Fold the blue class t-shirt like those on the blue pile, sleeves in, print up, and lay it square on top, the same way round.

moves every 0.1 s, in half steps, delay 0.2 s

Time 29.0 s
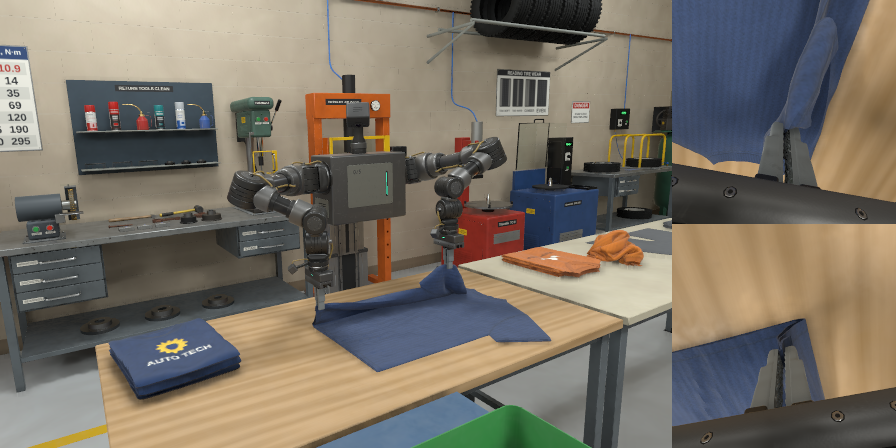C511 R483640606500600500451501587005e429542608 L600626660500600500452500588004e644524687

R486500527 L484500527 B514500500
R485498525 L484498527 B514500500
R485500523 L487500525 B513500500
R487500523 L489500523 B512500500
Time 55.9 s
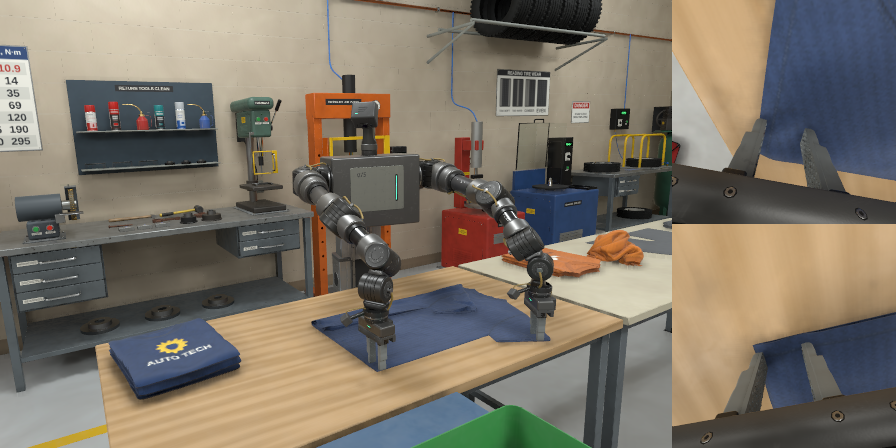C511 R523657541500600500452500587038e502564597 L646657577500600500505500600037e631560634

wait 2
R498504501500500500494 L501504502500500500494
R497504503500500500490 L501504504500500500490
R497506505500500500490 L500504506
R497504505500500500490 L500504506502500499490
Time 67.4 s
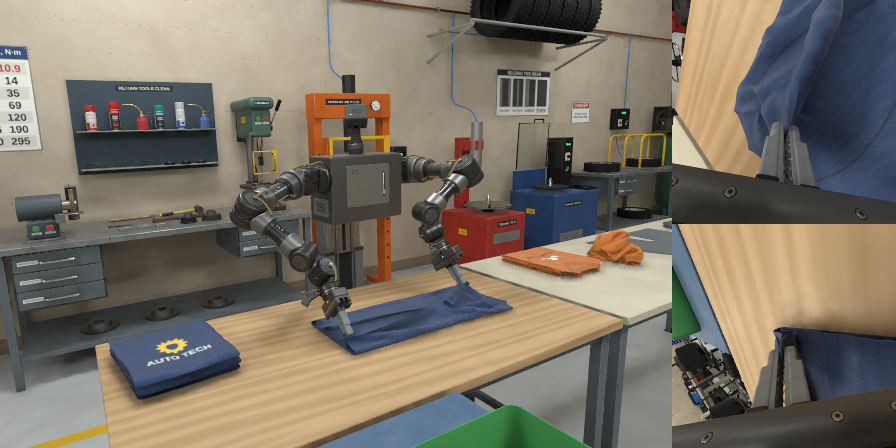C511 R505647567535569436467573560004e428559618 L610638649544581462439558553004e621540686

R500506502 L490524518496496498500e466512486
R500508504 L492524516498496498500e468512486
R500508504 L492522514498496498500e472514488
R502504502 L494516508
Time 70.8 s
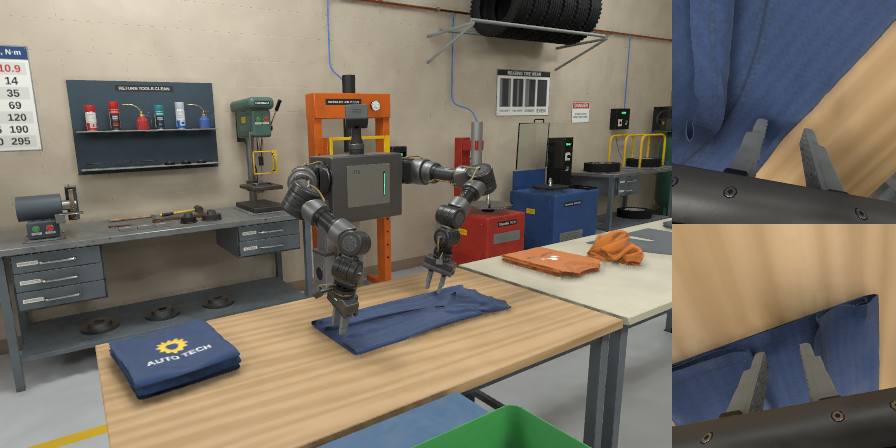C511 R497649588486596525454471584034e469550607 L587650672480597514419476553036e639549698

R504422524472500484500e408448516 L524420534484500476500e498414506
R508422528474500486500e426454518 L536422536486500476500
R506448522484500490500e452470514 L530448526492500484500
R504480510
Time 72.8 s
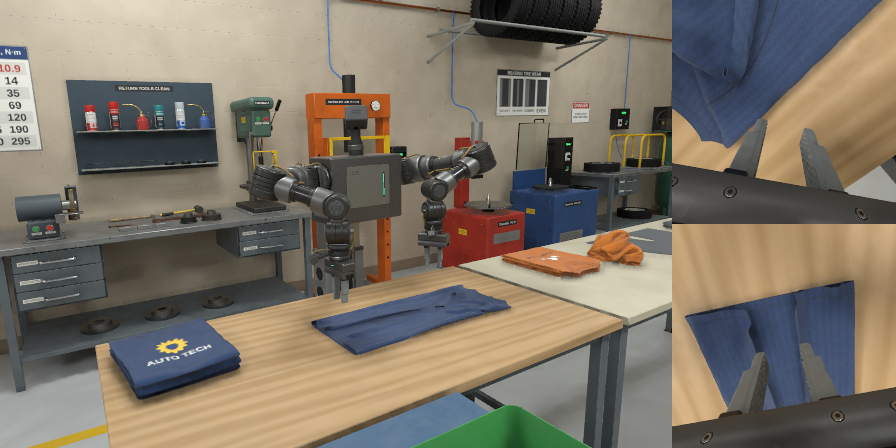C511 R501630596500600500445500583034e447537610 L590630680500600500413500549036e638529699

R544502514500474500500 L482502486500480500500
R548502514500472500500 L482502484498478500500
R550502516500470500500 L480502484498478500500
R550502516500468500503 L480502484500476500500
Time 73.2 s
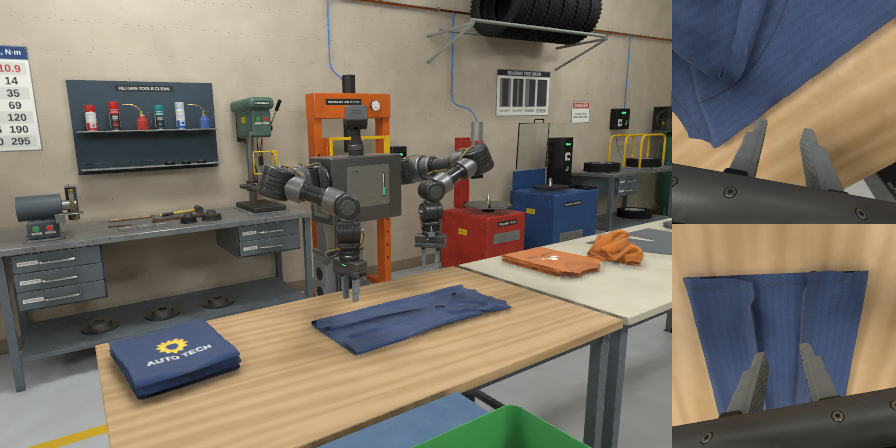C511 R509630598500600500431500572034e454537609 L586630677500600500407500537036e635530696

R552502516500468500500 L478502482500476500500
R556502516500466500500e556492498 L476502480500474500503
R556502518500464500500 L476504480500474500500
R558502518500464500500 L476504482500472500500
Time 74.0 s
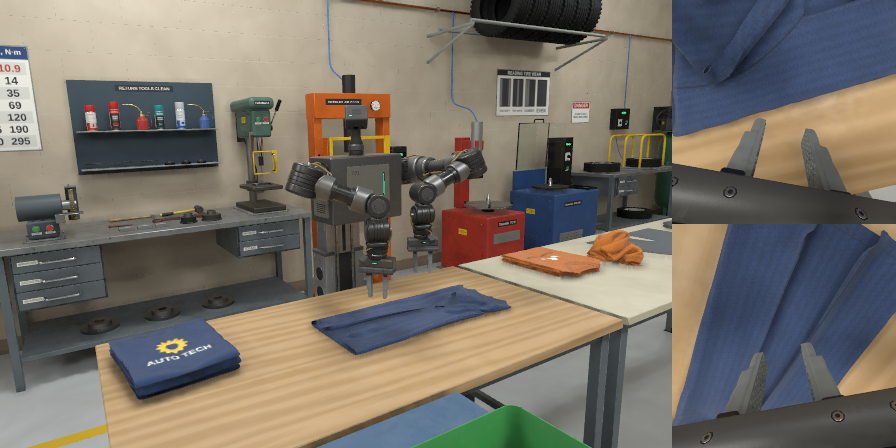C511 R531631605500600500405500533037e476536608 L577631670500600500400500501039e626533690

R560502520500462500500 L476502480498472500500
R562502520500462500500 L476502480500470500500
R562504518500464500500e566494518 L476504480500470500500
R562504520500462500500 L474504480500472500500
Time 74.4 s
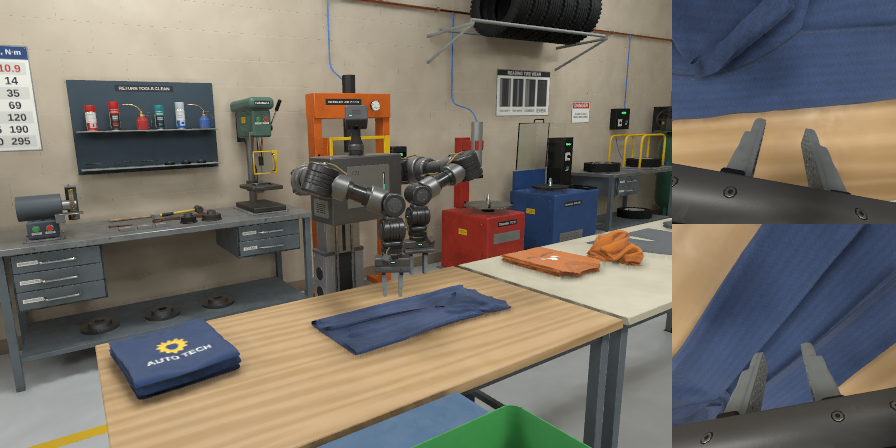C511 R543632609500600500400500506037e489536610 L572632665500600500402500481039e621535687

R560502518498462500500 L474502480500472500500
R560502518498462498503 L474502478500472500500e474504488
R558502518500464498500 L474502480500472500500e470504488
R558502520500464500500 L474504480498472500500e476504490
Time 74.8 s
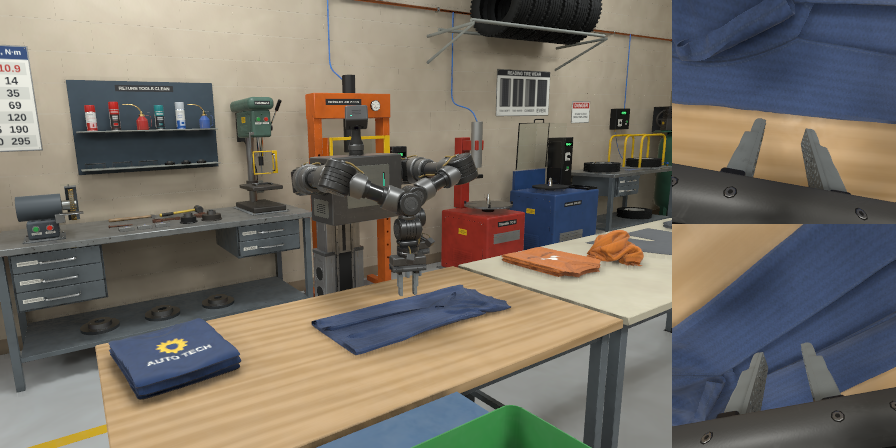C511 R556633612500600500402500479037e502535614 L567633661500600500408500461039e616537684

R558502518500464500500 L476502480498472500500
R558502518500466500500 L478502482500474500503
R554502516500468500500 L478502482500474500500
R550502516500468500500 L478504482500476500500
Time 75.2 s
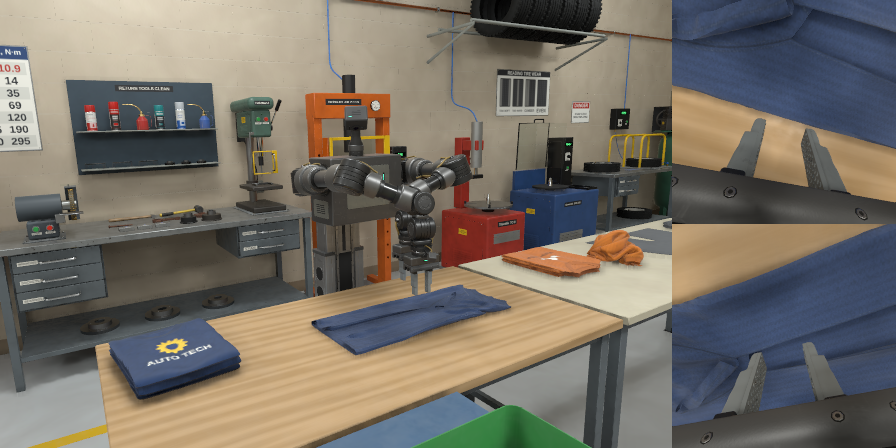C511 R568633616500600500411500455040e513536619 L562633657500600500417500444039e611538682

R550502516500468498500 L478502482500476500500
R546502514500472498500 L480502486500480500500
R528502508498484500500 L488502492500488500500e486488496
L496500496e488472498
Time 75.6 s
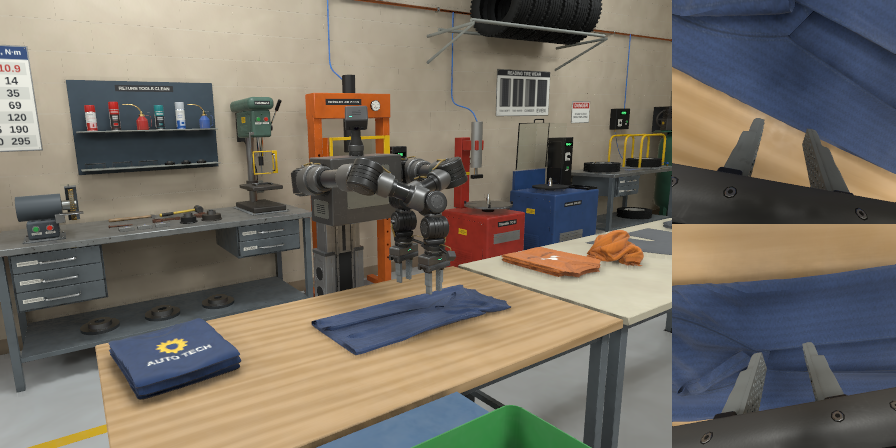C511 R579634619500600501424500435040e524536625 L557634653500600500429500430042e606541680

R504500502500498500500 L498498498498498500500e490466500
R516500506500490498500 L492500494500492500500e488482498
R530502510500480500500 L488502490500484500500
R538502512500476500500 L486502488500482500500
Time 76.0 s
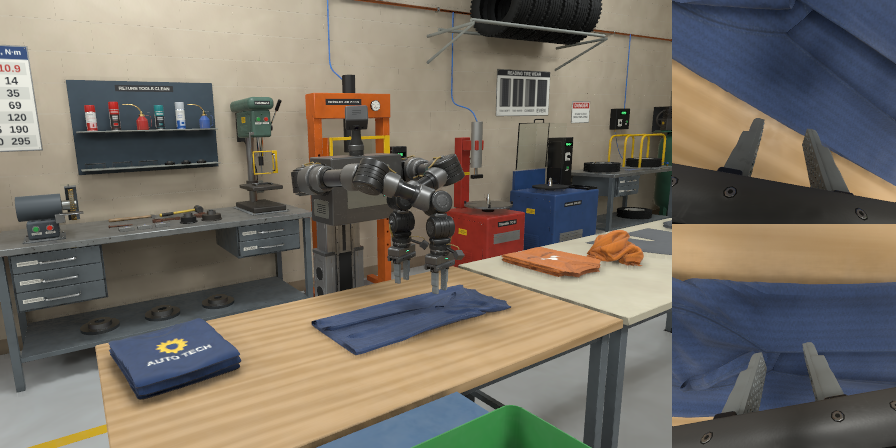C511 R583634620500600500429500430040e528537628 L556634652500600500433500426042e602537680

R536502512500478500500 L486502490500484500500
R522500508500486500500 L490500492500490500500e482482498
Le478462500
Le476452502
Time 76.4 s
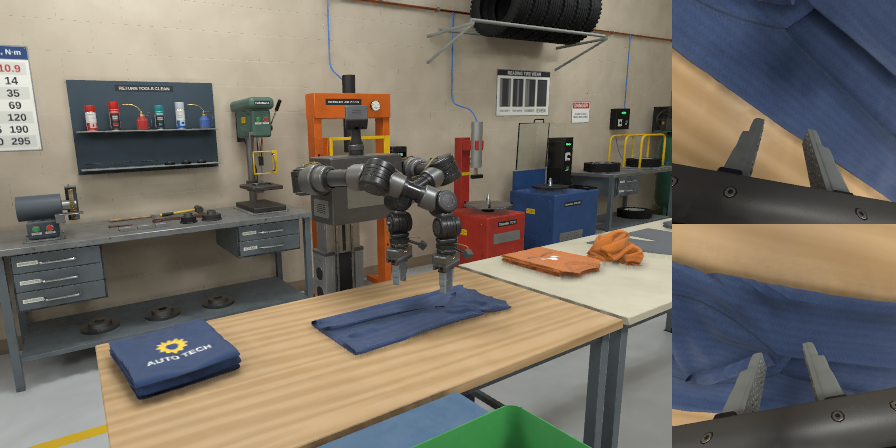C511 R589634622500600500440500420040e534537633 L553634650500600500442500419042e599537679

R500500500500500500503 Le474458502
R512500502500494500503 L496500498500494500500
R520502506500488500503 L494502494500490500500
R518502506500490500500 L494502494
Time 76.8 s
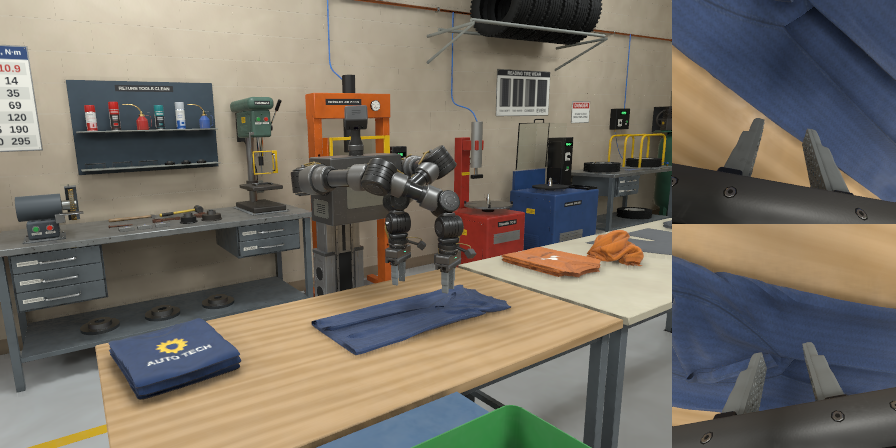C511 R590634623500600500442500419040e535538634 L552634649500600500443500418042e594529679

hold
R500498500
hold
hold
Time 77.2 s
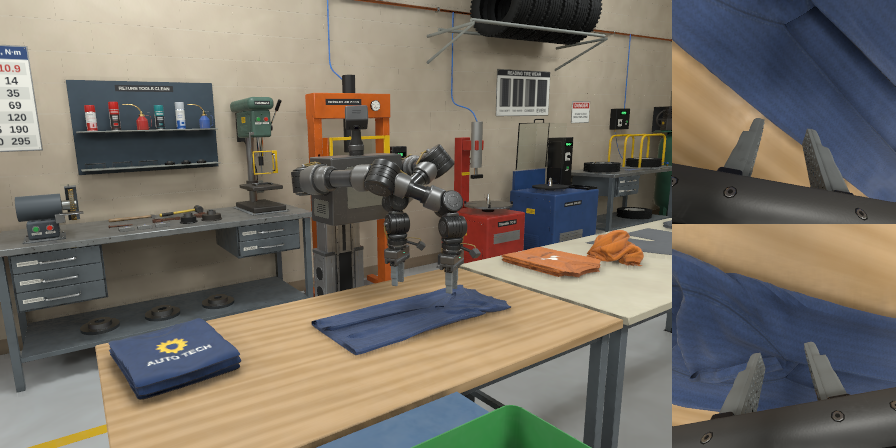C511 R593635623500600500447500415043e538538637 L552635648500600500447500415042e592529679

hold
hold
hold
hold
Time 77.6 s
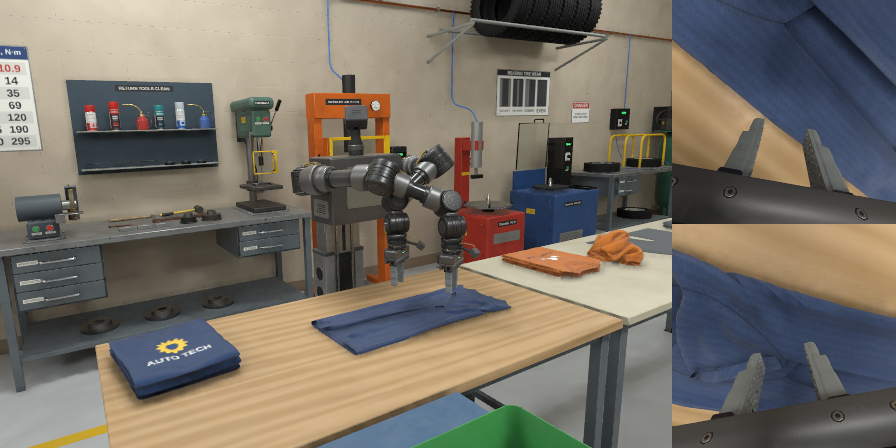C511 R593634623500600500447500415043e538538637 L551635648500600500447500415042e592529679

R500500498 L500500498
hold
hold
hold
B500500498
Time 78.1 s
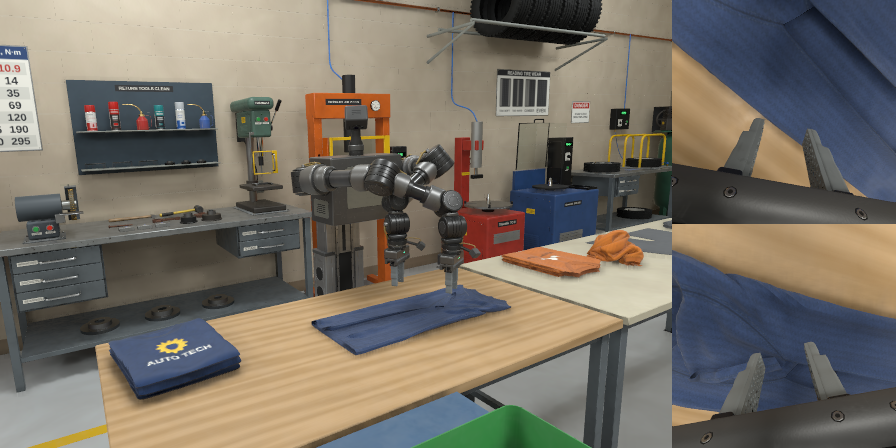C511 R593634623500600500447500415043e538538637 L551635648500600500447500415042e592529679

B500500493
B500500484
B500500475
R496500498 L498500498 B500500466
B500500460
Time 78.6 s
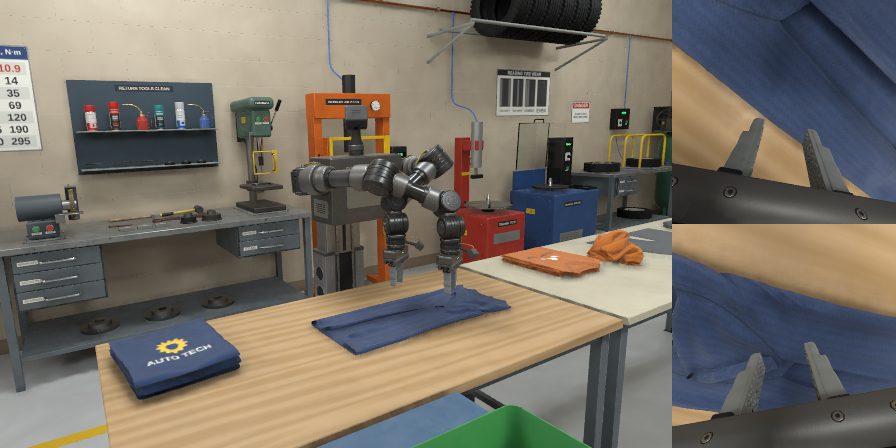C511 R591634622500600500445500416043e536538637 L550635647500600500445500417042e590529677

B500500452
L498498500 B500500445
R498500500 B500500439
B500500434
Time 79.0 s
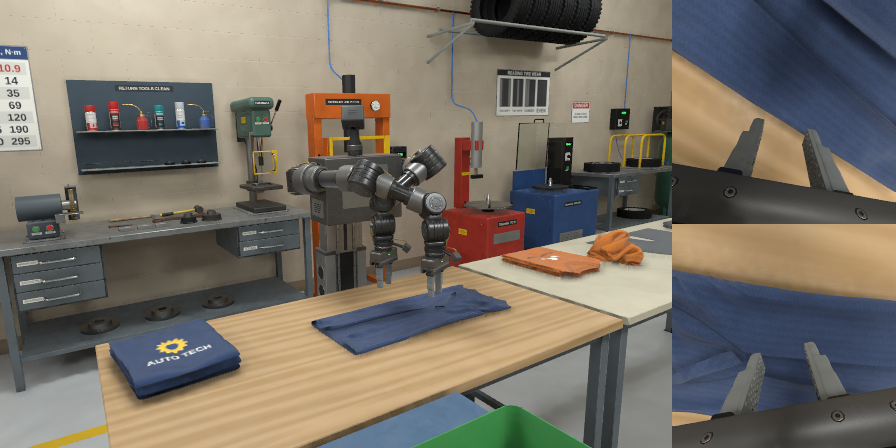C511 R575634614500600500436500423043e522538635 L537635644500600500436500424042e581530669

L498500500 B500500428
B500500424
B500500421
R498498501 B500500418
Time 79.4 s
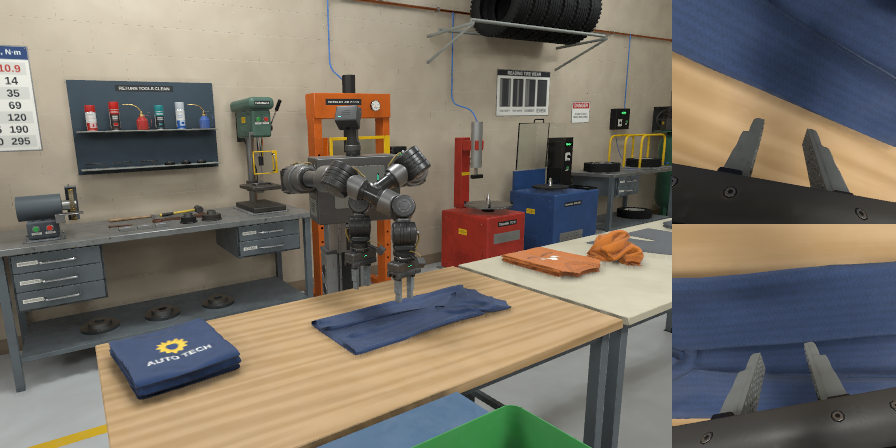C511 R547635605500600500422500437043e499538636 L515635641500600500422500437042e564529658

B500500416
B500500415
B500500416
R500500500 B500500417
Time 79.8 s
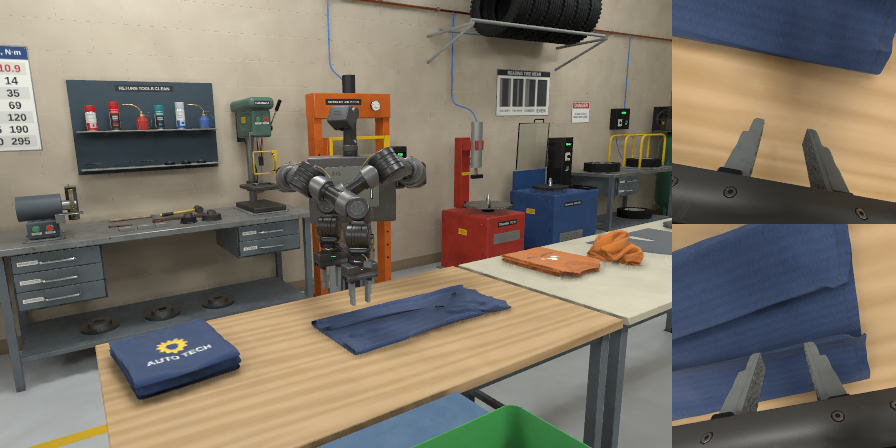C511 R510634601500600500409500458043e471538643 L489635644500600500409500458042e540529649

B500500418
B500500421
B500500424
B500500429
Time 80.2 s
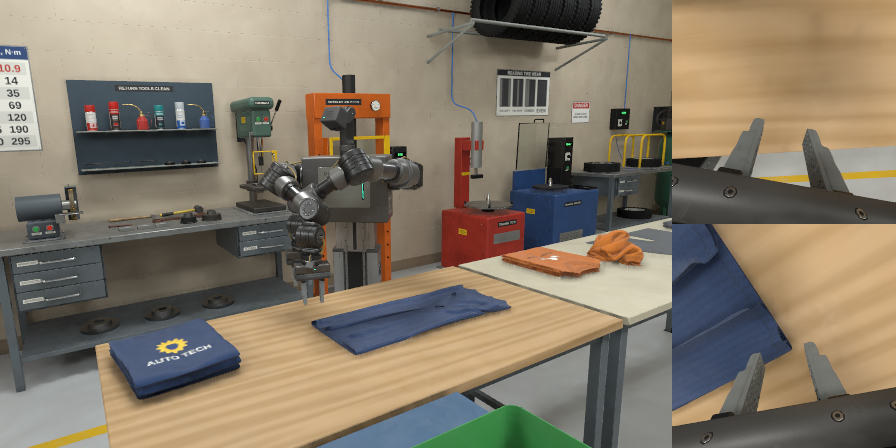C511 R473635607500600500402500481043e446538657 L463635654500600500402500482042e514529646

B500500434
B500500440
R503500499 B500500446
B500500454
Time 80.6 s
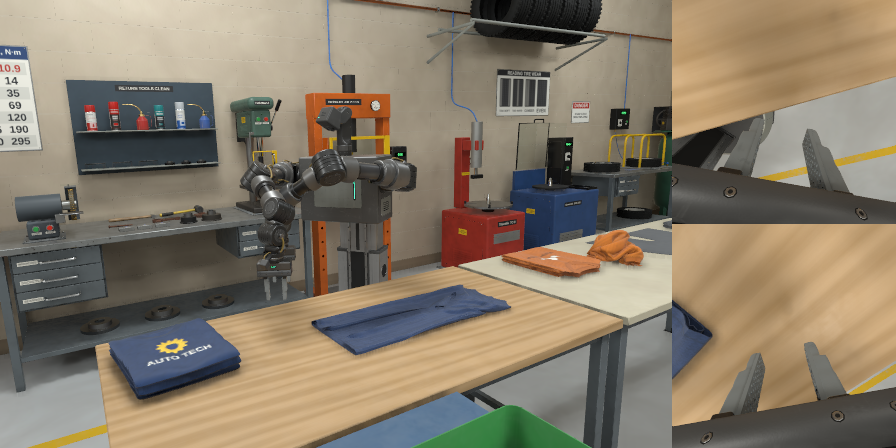C511 R444635619500600500400500503043e427538674 L444635667500600500400500503042e491529649

R503500499 B500500461
L503500499 B500500469
R503498499 B500500476
R503498499 B500500485
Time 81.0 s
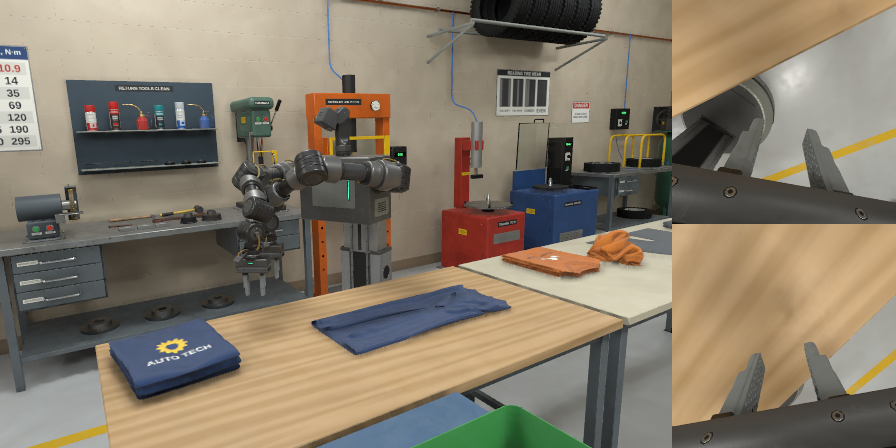C511 R426635631500600500401500517043e417538687 L432635679500600500401500517042e477529653

hold
R503500499 B502500504
R503500499 B505500516
L501500496 B510500529
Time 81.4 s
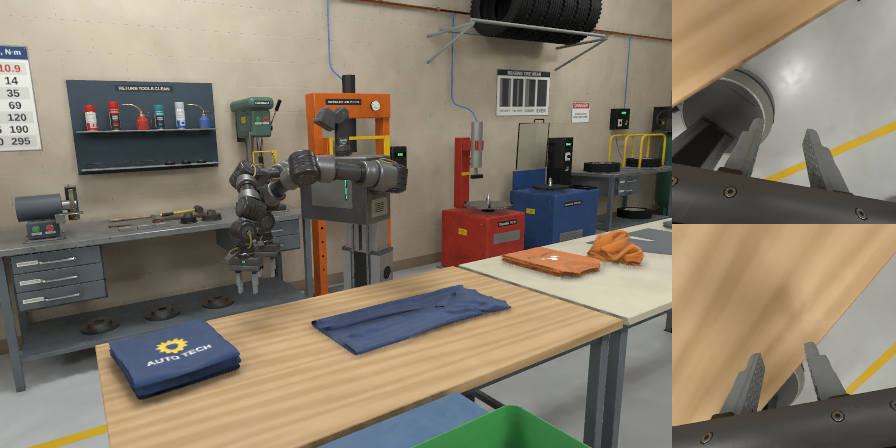C511 R420634635500600500402500522043e414538692 L429635683500600500402500522042e472529655

R502502494 L502500494502498501500 B514501541
R502502494 B517501552
R504502495 B519501559
B522501566
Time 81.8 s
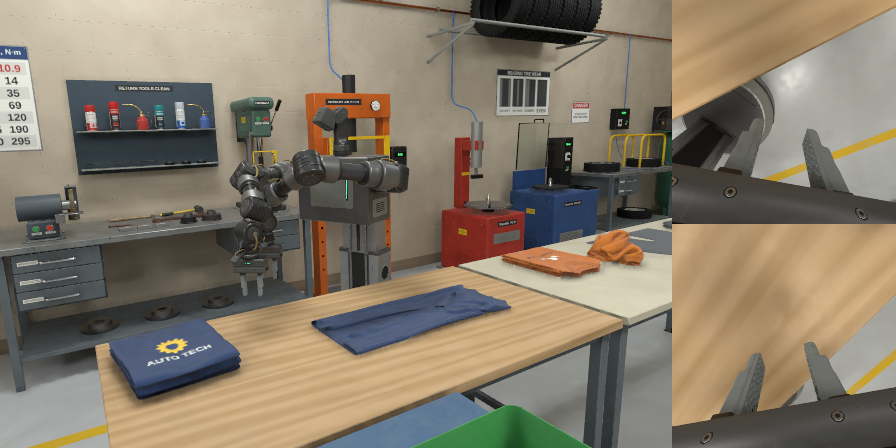C511 R427634625500600500401500514043e417538681 L433635673500600500401500514042e478529648

L502500501 B525502573
Le497494505 B526502577
R502502497 B526502578
B526502577
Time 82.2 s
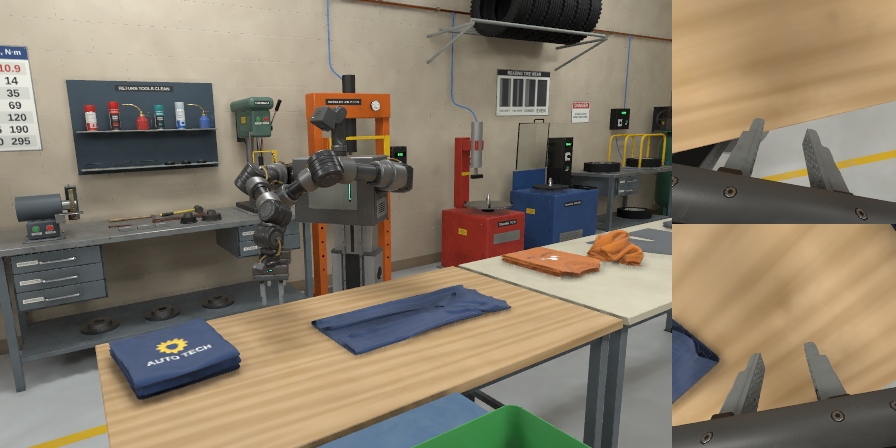C511 R449634603500600500400500495043e428539656 L445635651500600500400500494042e494530635

B525502575
B524502572
B522502565
B520501558
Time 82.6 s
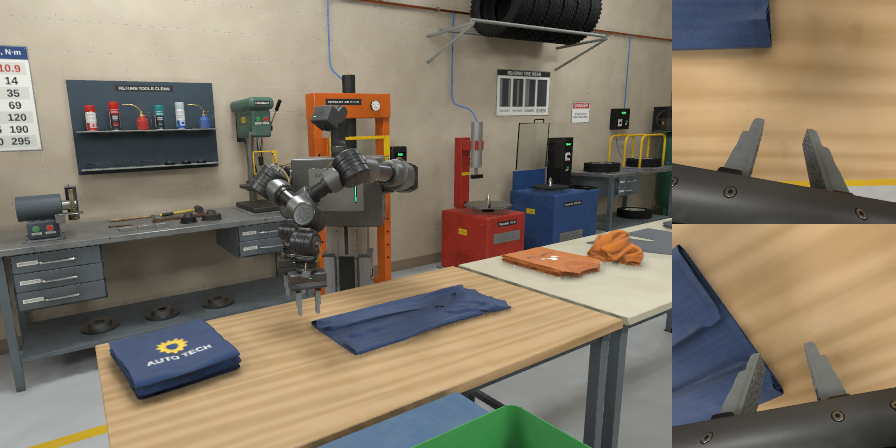C511 R479635581500600501404500472043e447539629 L464635627500600500404500471042e515529624

B516501548
R497498502 B513501540
L498498504 B509501528
B505501516
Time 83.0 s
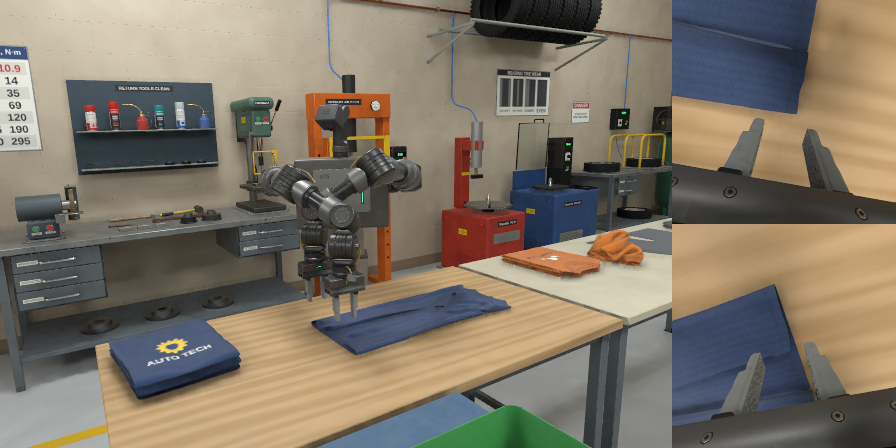C511 R505635570500600501410500455043e465539612 L482635613500600500411500455042e533529619

R495498503 L496498502
R495498503
hold
L500500500
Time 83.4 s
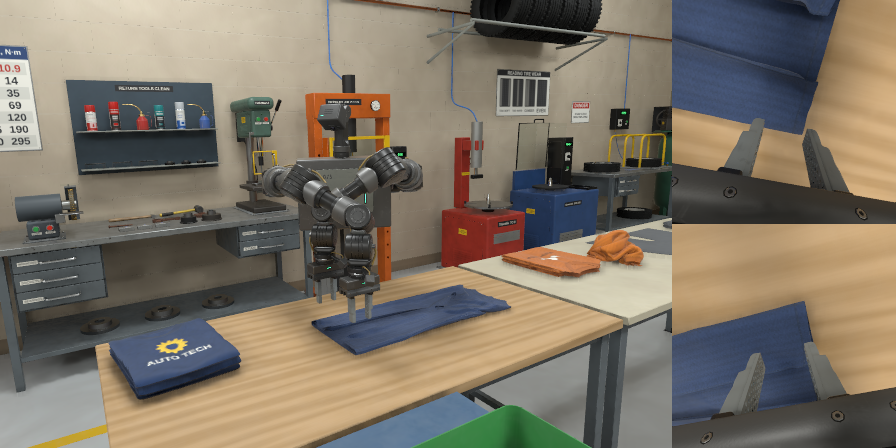C511 R513635568500600501413500451043e471539607 L488635610499600500413500450042e538529618

hold
hold
hold
hold
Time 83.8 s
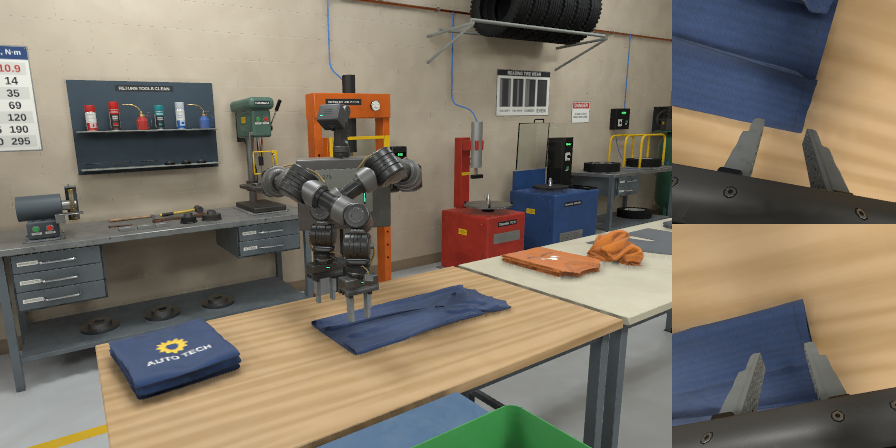C511 R513634569500600500413500451043e470538607 L488635610500600500413500450042e538529618

R498510501 L498510501 B500500500
R496522502 L497522499
R495532503 L496532500
R493536504500500500503 L495536498500502500503
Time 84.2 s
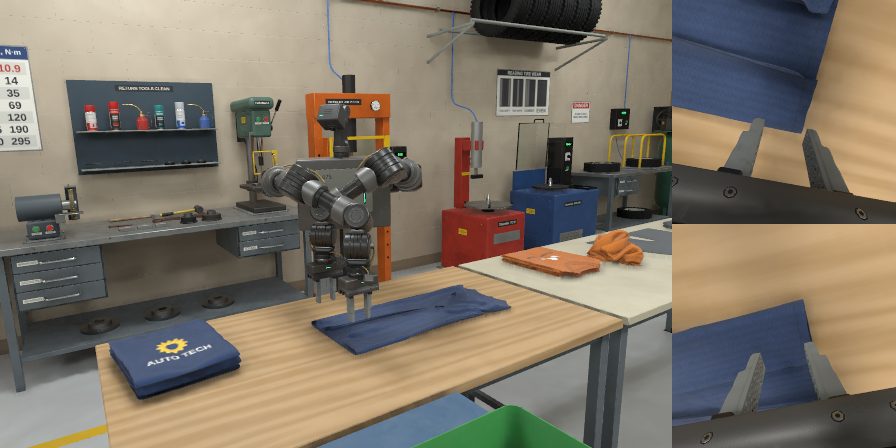C511 R513635569500600500413500451043e470539607 L488635610500600500413500450042e538529618

R493538504 L495536498
R493538504e493538499 L496538500500502500504
R495536503498502501500 L496536500
R497534504 L497534499
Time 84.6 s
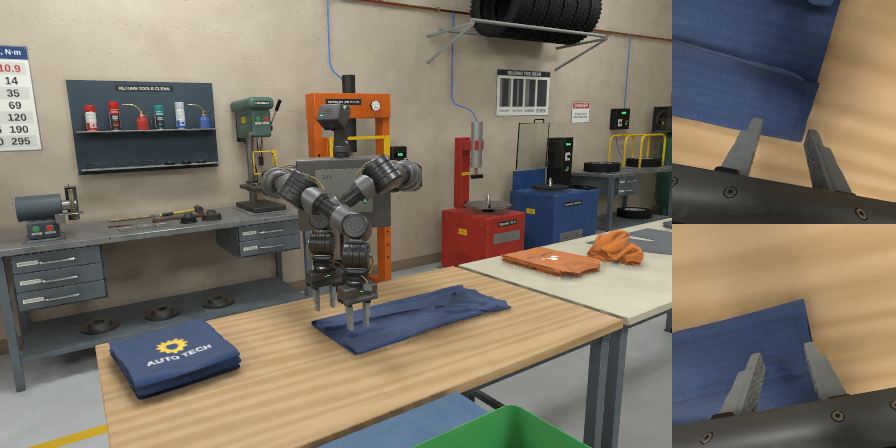C511 R512642569500600501413500451046e470544606 L487642610500600500413500451045e536535618

R498522501e505506504 L497522499
R500508500e508486502
Re511474503
R501500502e511478503
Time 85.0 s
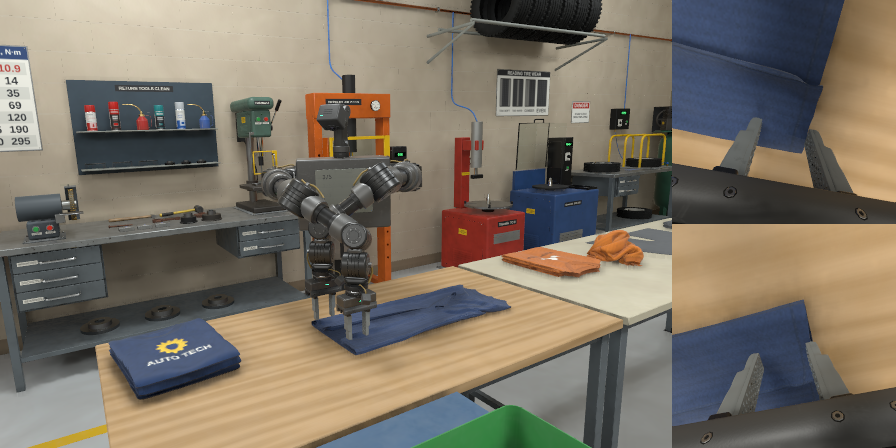C511 R511649570500600500413500451046e470549607 L486649609500600501413500451046e534540618

R500508500e508492502 L500506500
R498522501e505514502 L500520500
R498524501e501522502 L500524500
R500524500 L500524500
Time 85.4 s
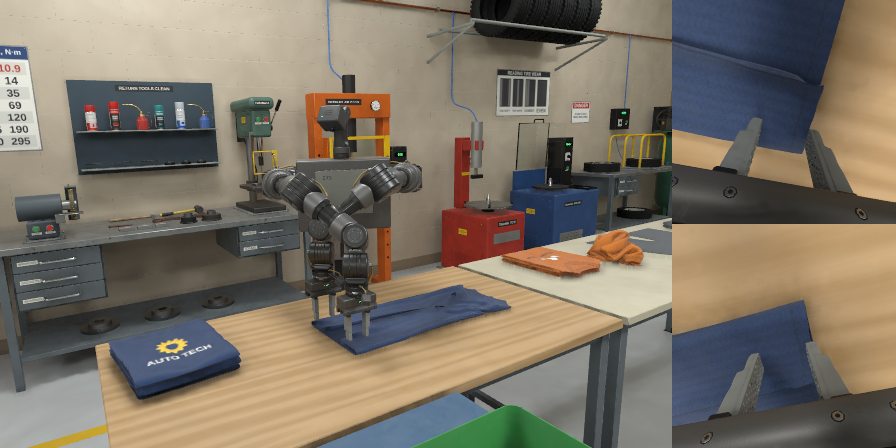C511 R511650570500600500413499451046e472546607 L486649610500600500413500451046e534541618

R501522502 L499520503e501526497
R500516500 L500516500e504524498
R500512500 L500512500e504526495
R500510500 L500510500e504518498
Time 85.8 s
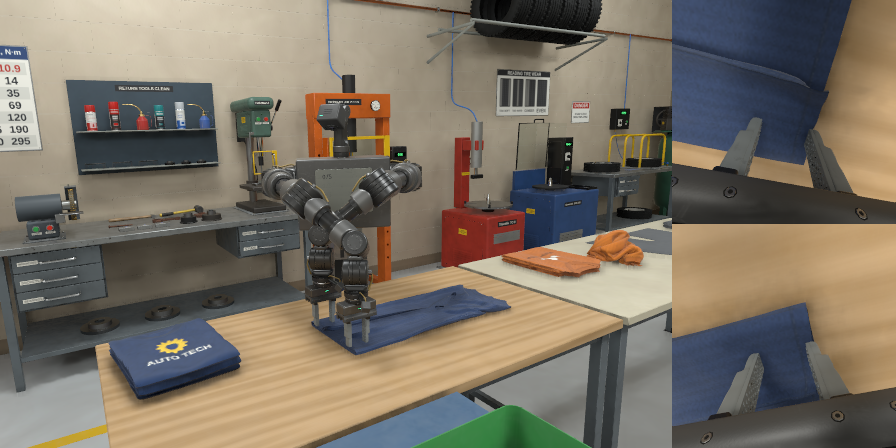C511 R511654570500600500413500451046e473550608 L486654610500600500413500451046e533545618

R500506500 Le503514496
hold
hold
hold
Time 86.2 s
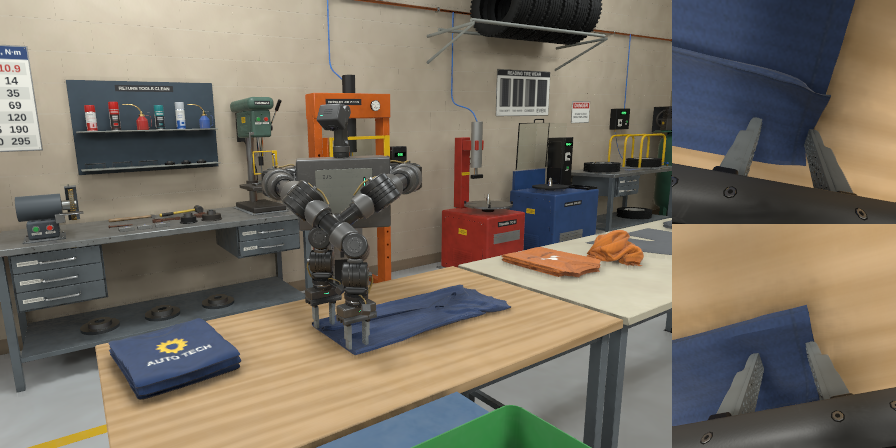C511 R511656570500600500413499451046e473552608 L486656610500600500413500451046e534549618

L500504500
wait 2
R503504501502500499495 L503502501500502500495
R504504503502500499490 L504502503500502500490e496488502
R506504503 L505502502500500500500e491484500
R506504503499500498490 L505502502500500500490e494488501
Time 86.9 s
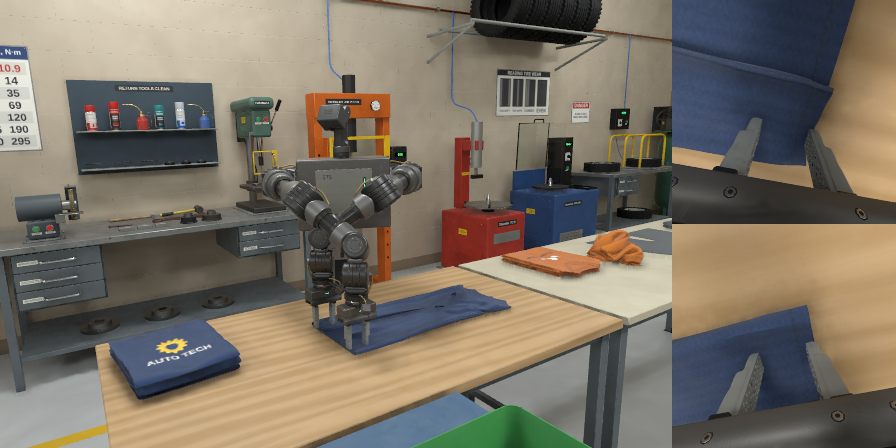C511 R511656570500600500413499451046e473552608 L486656610500600500413500452046e535549618

R505504504 L505502502500500500492
R505504504500500500493 L505504502500500500490
L504504503502500499494
R506504503502500499493 L506502503502500499490e496490500
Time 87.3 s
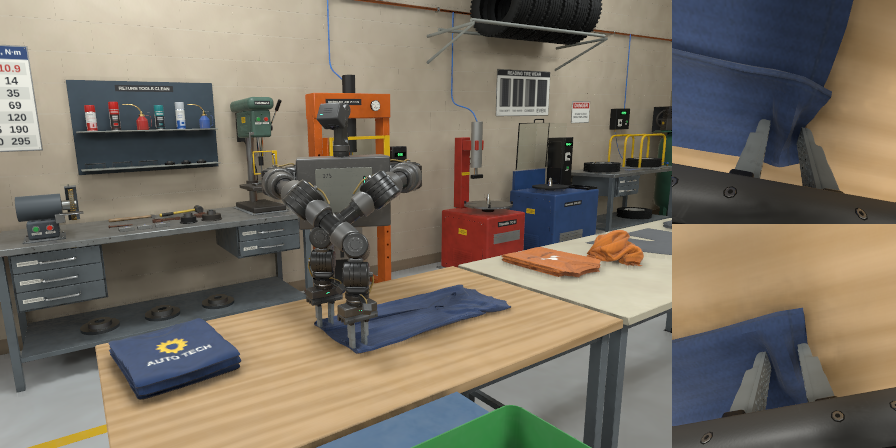C511 R512656570500600499413500452030e474551608 L487656610500600500412499452029e534547618

Le495490503
R504504503e497510499 L505504502
R504504503e502508499
Re504498500 L503504501
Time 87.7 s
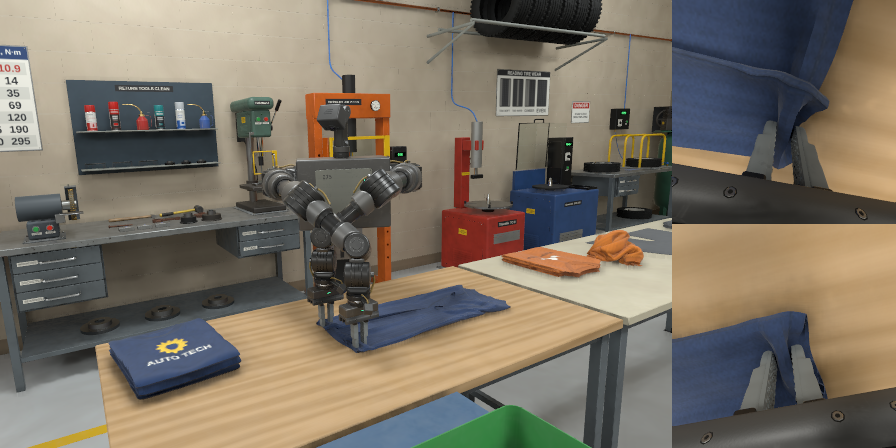C511 R513656571500600500413500452017e474552608 L488656611500600500412500452017e534545618

R503504501500500500491 L503504501499500498491
R504504503500500500491 L504504503499500498491
R504504503 L504504503500500500495
R504504503 L505504502500500500495
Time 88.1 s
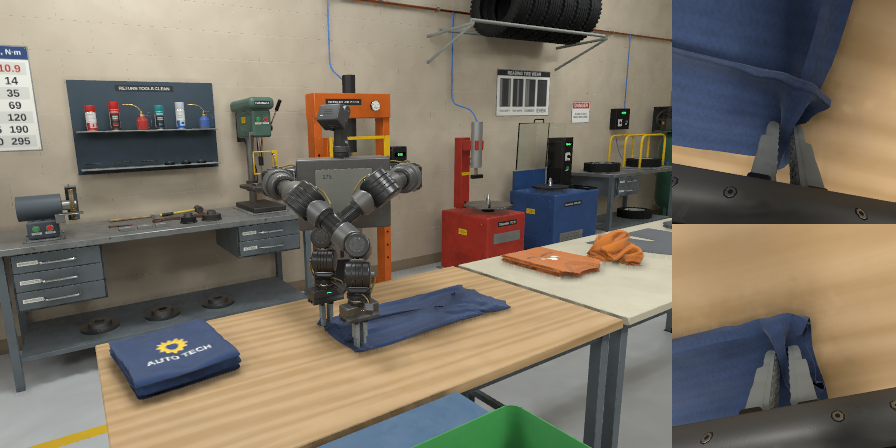C511 R513656571500600500413500451008e475552608 L488656611500600500412500452010e534545618

R505504504e505496502 L505502502
R506504503 L506502503e509510495
R506504503 L506504503e512518493
Le509514495
